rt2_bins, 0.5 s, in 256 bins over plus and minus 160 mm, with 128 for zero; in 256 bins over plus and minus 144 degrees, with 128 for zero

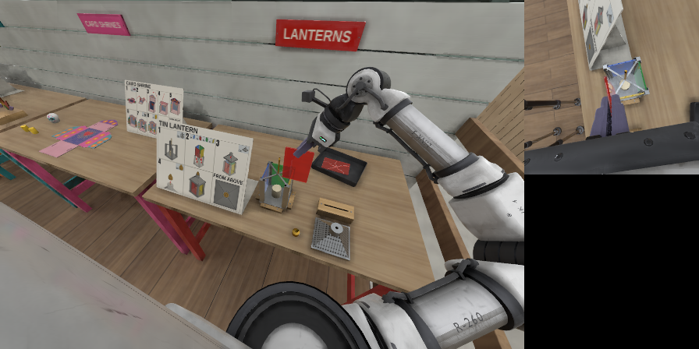R 663 98 1086, -4 50 -87, 100 7 0, 3. Base. Camera 244 32 1406, 64 28 -71, 40 -92 0

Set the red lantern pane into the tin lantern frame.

0 116 172 114 128 128 128 255 128 128 128
